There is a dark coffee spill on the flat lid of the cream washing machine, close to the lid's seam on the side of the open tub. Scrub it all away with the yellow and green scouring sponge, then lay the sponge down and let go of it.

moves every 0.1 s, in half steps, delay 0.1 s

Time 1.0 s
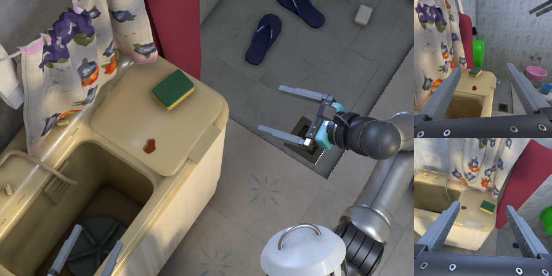C570 R532817377425550543545491589080e609843372 L449837320538510592592489463080e460869219

hold
R500506500 L500506500
R500518500e500518500 L500518500e500518500
R500536500e500536500 L500534500e500536500
R500548500e500548500 L500548500e502546499
R500550500e499552498 L500552500e504546498
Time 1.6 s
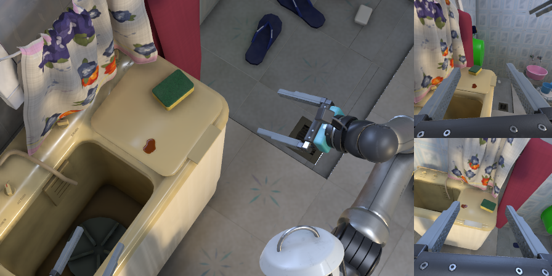C570 R532824377425550543545491589080e608850372 L449844320538510592592489463080e461875219

R500544500e500546500 L500546500e502542499
R500538500e500538500 L500538500e498538501
R500536500e501534502 L500534500e498538501
R500526500e501524502 L500526500e495532503
hold
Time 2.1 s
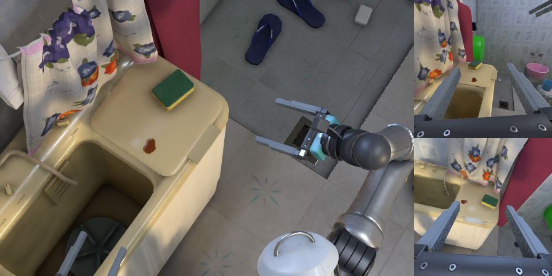C570 R532834377425550543545491589080e608860372 L449855320538510592592489463080e461886219

hold
hold
hold
hold
R497520513
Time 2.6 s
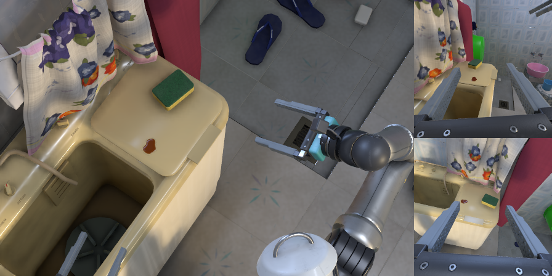C570 R532834377425550543545491589080e609860372 L449855320538510592592489463080e460886219

R495540525
R488558538
R481568546
R475574551
R469576554499500498500
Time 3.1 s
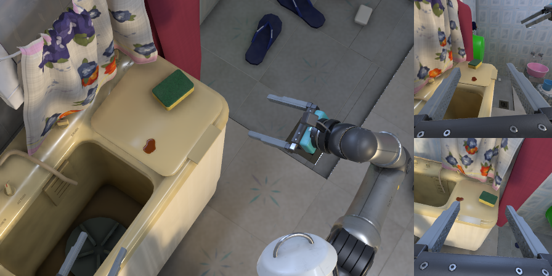C570 R528849388424550543545491589080e606878368 L449855320538510592592489463080e460886219

R465574554499504498500
R458570553499508498500
R455566552496514497500
R452562551495522498500
R447556550492532497500e493456530
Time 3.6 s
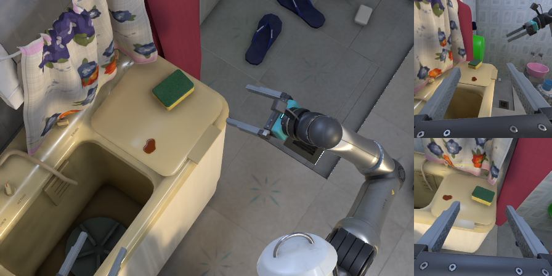C570 R516868402430553548553494584080e605884365 L449855320538510592592489463080e460886219

R447546545489540497500e492416549
R460532536490538498500e486410548
R474520524491530500500e482426536
R484514517492526502500e478442527
R489512519494526501500e465482520
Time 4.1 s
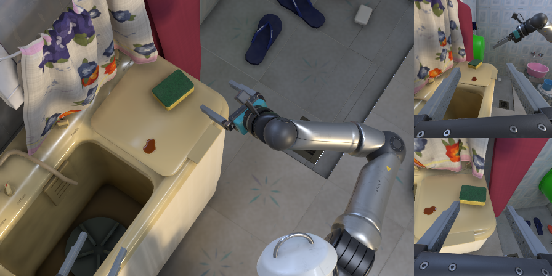C570 R506877410448559561576500565080e601865376 L449855320538510592592489463080e460886219

R487514518494524501500e451524514
R481520516491524500500
R468528525487540500500
R453536531483558502500e357540510
R441538530479566504500e355508507
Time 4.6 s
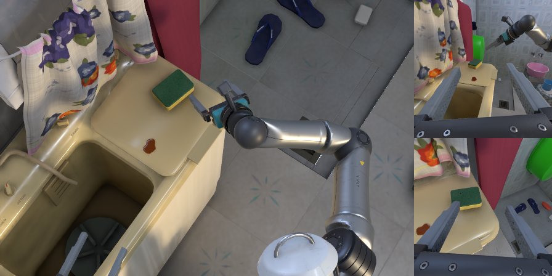C570 R498884416470566568593506535080e577875379 L449855320538510592592489463080e460886219

R441534530480570506500e363480500
R443532529483568506500e370466492
R446528526484566508500e381458482
R454524519487560509500e393454476
R460518514489554510500e408450470
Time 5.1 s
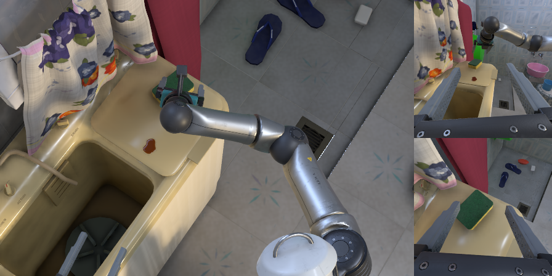C570 R483891424508577563596512474080e543866376 L449855320538510592592489463080e460886219

R465518511490548512500e414448468
R469516509492540511500e425450462
R479512506495528507500
R490506503497514504500
R498504501499504503500
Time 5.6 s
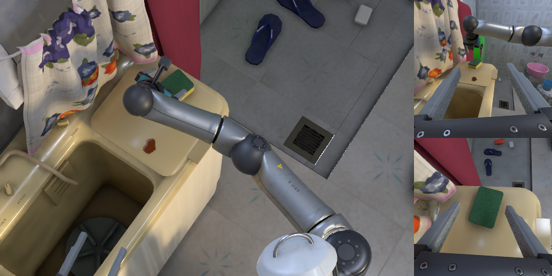C570 R476894426522582554582515444080e525855367 L449855320538510592592489463080e460886219

hold
hold
hold
R502520504499500498500
R505540509e497506499
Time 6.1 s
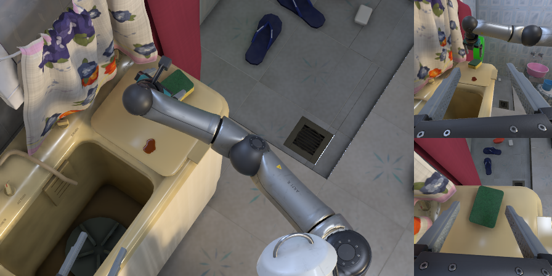C570 R477896426521582553581515444080e525856367 L449855320538510592592489463080e460886219

R508556512498500496500e499508498
R511560512e502514499
R509556509
R509544509
R505526506
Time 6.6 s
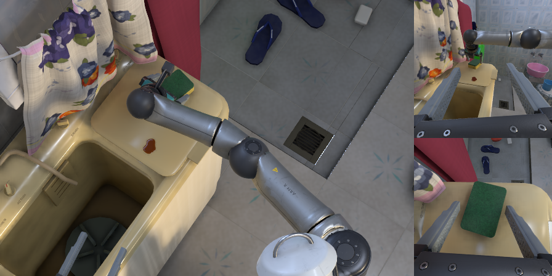C570 R479910429523582552582513444080e525860366 L449855320538510592592489463080e460886219

R503514501
R504504494498500496500
R509498491496498493500
R512494485495496489500
R518494482494496488500
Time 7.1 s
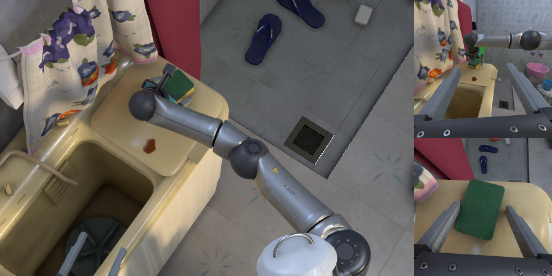C570 R481911427526582551583508445080e526860367 L449855320538510592592489463080e460886219

R518496482494498488500
R515496486495498489500
hold
Re499488503
R502500499
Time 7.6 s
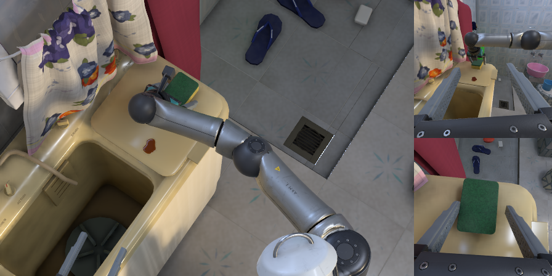C570 R484911424531582549584500446080e527860368 L449855320538510592592489463080e460886219

hold
hold
hold
R500508509
R501514515498502501460
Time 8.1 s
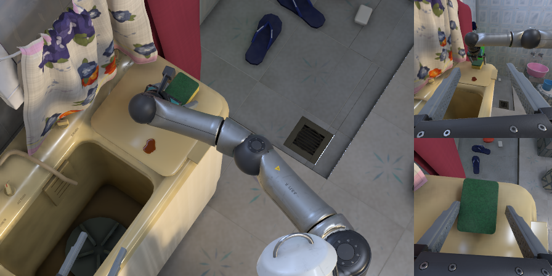C570 R484911425531582549584500446080e527859368 L449855320538510592592489463080e460886219

R501514511499502498460
R499508503500500500460
R500504500500500500465
hold
hold
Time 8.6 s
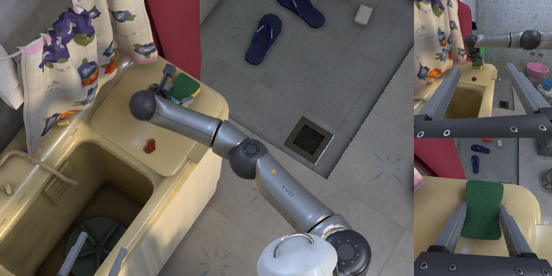C570 R484913426532582548584500445044e525859366 L449855320538510592592489463080e460886219

hold
hold
R498494496500498500500
R495482491500494500500
R489472488500478500500
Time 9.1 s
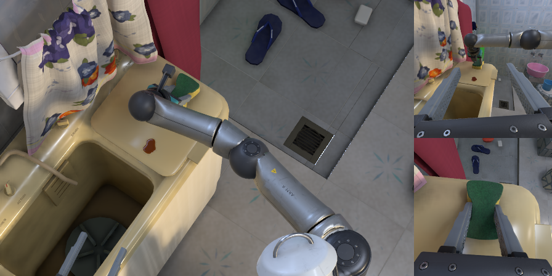C570 R484911425531582549585500447037e526859367 L449855320538510592592489463080e460886219

R482464482500462500500
R479466472498452501500
R475472464498446501500
R471484456500444500500
R466494452499444498500
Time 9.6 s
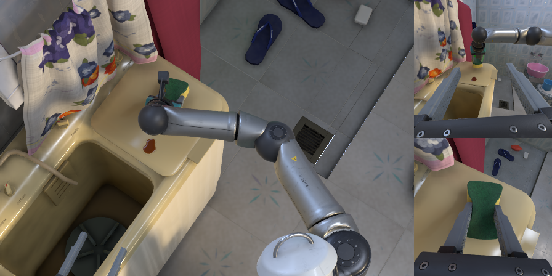C570 R478903417506582557599500489037e542858377 L449855320538510592592489463080e460886219

R466498450497444499500
R467500449498444501500
R467502449500444500500
R466504448500446500500
R468508447498446501500
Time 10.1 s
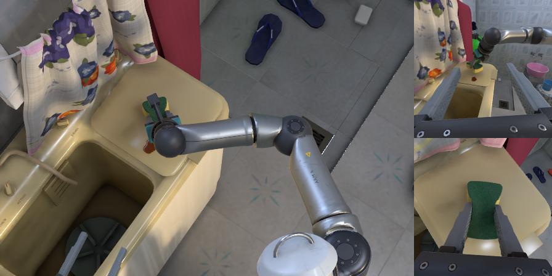C570 R469903403477582553592500540037e550859380 L449855320538510592592489463080e460886219

R469512448497444499500
R473516456499448498500
R478520462500456500500
R485522470500464500500
R488518477498472501500
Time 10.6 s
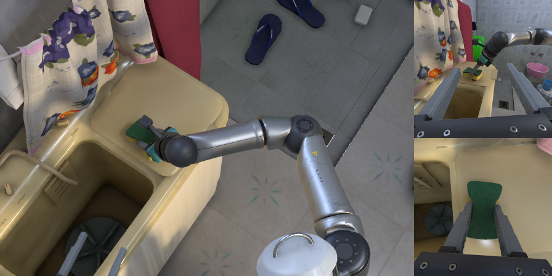C570 R463907392458582539568499574037e555860381 L449855320538510592592489463080e460886219

R494510488498484501500
hold
hold
hold
R500512500
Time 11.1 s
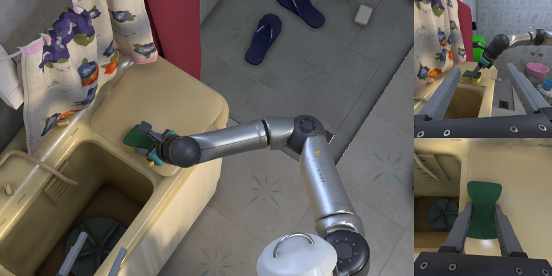C570 R462909389454582534560500580037e556861381 L449855320538510592592489463080e460886219

R499522498
R498524496
R499518498
R500514500
hold
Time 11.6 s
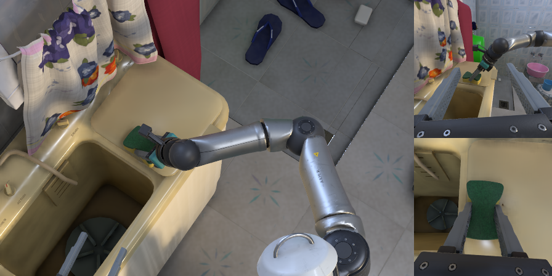C570 R462913389454582534560500580037e556863381 L449855320538510592592489463080e460886219

hold
hold
R505508504
R507508510
R514508518
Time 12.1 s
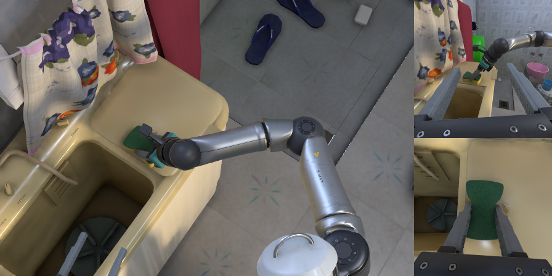C570 R462913389453582534560501580037e557863381 L449855320538510592592489463080e460886219

R520506526
R524506533
R524508535
R527508536
R528506537
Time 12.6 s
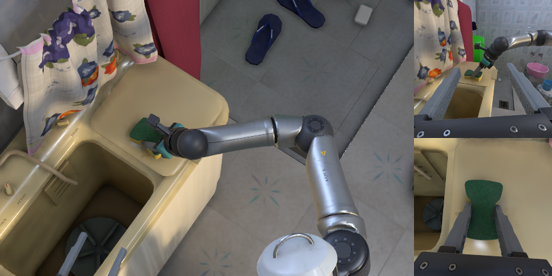C570 R467913396453582534560501580037e563863382 L449855320538510592592489463080e460886219

R528508537
R525508532
R520506526
R513502520
R496492506
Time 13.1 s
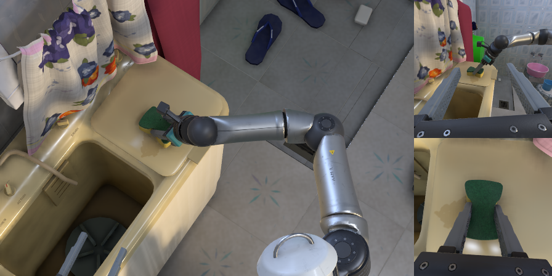C570 R471913403453582534560501580037e567862382 L449855320538510592592489463080e460886219

R477482489
R453482466
R438492449
R441506447
R458518458
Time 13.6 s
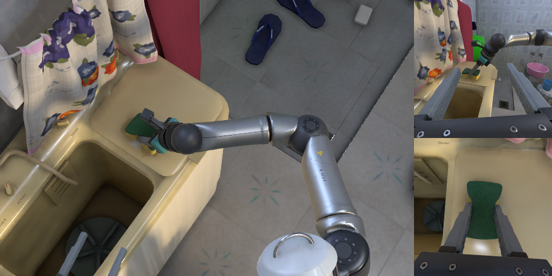C570 R460911394454582534560500580037e555863380 L449855320538510592592489463080e460886219

R485520483
R505516504
R521512528
R535510547
R547508561
